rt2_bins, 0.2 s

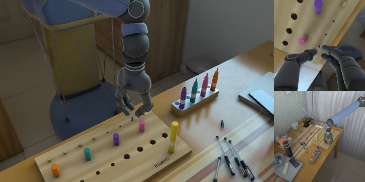R 815 -117 61, -4 0 -100, -89 -46 3, 12, tips 0 -18 177, 15 17 178, -15 16 178. Base. Camera 1369 -461 686, -65 42 -64, 54 84 0

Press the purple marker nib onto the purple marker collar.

0 128 127 123 128 128 128 235 128 128 128 128 128 128 128 128 128 128 128 128
